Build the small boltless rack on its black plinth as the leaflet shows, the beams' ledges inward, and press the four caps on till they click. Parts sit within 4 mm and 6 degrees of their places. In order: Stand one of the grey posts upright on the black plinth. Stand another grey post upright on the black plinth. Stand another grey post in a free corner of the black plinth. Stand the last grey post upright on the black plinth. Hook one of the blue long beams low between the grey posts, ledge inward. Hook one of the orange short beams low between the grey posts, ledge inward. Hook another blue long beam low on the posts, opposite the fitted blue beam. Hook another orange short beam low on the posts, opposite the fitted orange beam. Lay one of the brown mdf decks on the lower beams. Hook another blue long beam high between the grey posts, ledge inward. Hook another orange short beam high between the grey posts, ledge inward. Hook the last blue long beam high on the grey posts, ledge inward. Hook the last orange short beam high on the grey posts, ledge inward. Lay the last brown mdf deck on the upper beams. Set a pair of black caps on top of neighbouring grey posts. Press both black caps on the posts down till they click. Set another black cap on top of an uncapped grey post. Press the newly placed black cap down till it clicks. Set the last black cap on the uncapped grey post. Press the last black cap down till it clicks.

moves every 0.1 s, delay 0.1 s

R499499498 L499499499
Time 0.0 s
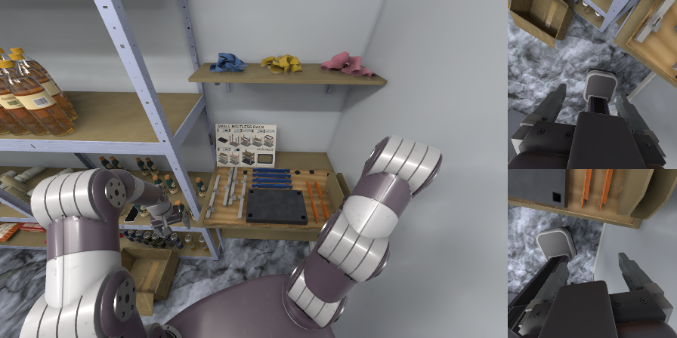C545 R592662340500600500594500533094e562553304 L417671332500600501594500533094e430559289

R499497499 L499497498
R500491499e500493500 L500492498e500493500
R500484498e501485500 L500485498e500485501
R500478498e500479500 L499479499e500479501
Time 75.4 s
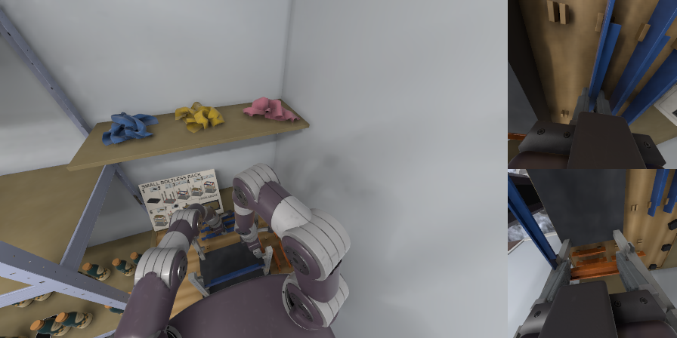C545 R501701328521598507468500595085e500578312 L455743365524597509467499594015e443632318

R501506499
R500506499
R500504499
hold
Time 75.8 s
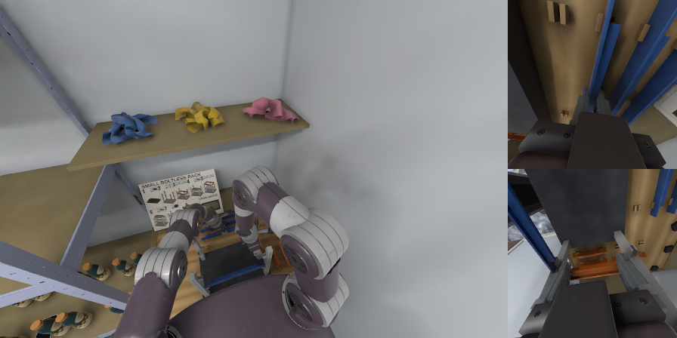C545 R502703328521598506468501595085e500580312 L455743365524597509467499594015e443632318

hold
hold
R500503499
R500507499
R500507498
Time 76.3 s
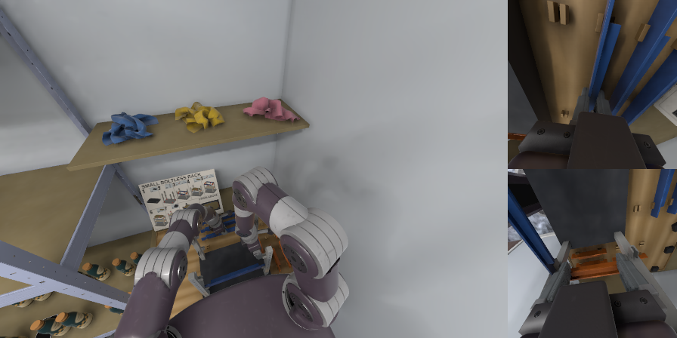C545 R501705328521598506468501595085e499582313 L455743365524597509467499594015e443632318

R500505498500500500510 L500497499
R501502499500500500506 L500486499
L501473499500501500500
L501464496500506501500
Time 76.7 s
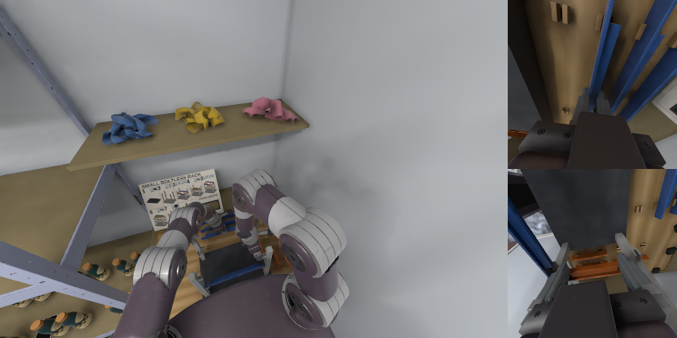C545 R502707328521598506468501595091e499583313 L455738365524597510468499595015e443626318

R499497498 L502462492501513502500
R494486496 L503467486502523502500
R489475494501501500500 L504474481502532503500
R487469489502508502500 L504479478503537503500
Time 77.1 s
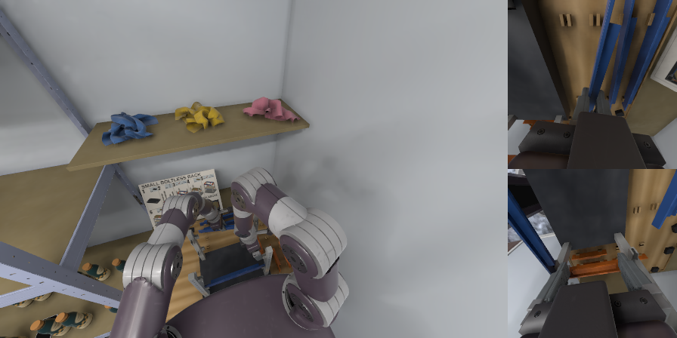C545 R499701327521598507468500595091e498578311 L456725360522597505498495600015e444611318

R489469485502517504500 L504481478503540503500
R498475485503527505500 L505482478503541503500
R508482487503535505500 L506482478503541503500
R516489493502539505500e510492497 L505483478502540503500e509479497
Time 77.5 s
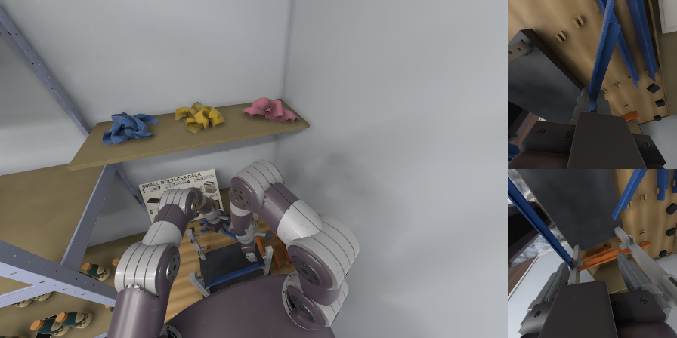C545 R497692323517598505498495600091e501569306 L459718353519598499548491587015e447604316

R519494499501541504500 L504484478501540504500
R521497506500541504500 L504485479501539505500
R522500511499540504500 L503485478500539505500
R524500513498540503500 L503484479500539505500
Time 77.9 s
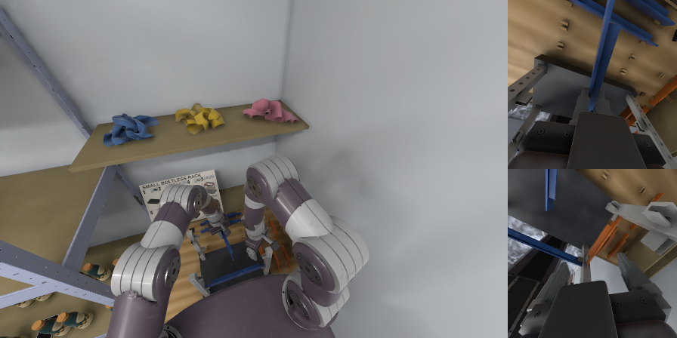C545 R507691324510599497561497579091e510567311 L460712343509599492592495539015e452594313

R526501513498540503500 L503484479499539505500
R526501514498540503500 L504483479499539505500
R526501514498540503500 L504483479499539505500
R526502514498540503500 L503484479499539505500
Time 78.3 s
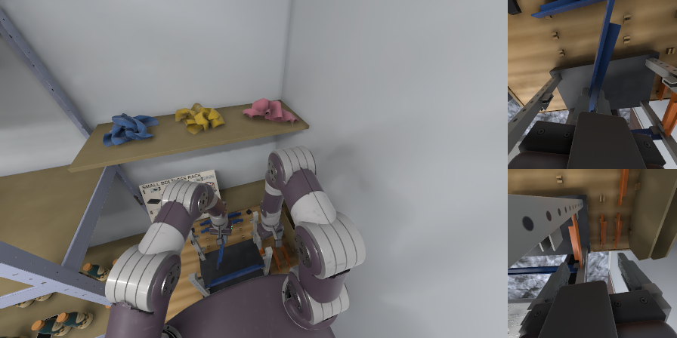C545 R518692331500599489595503530091e522568319 L462706335496599490598502481015e458586309

R524505514498540503500 L503484480499539505500
R521510511498540502500 L504484481499539505500
R517516508498540501500 L504485483498538504500
R514524503497540501500 L505487486495536503500
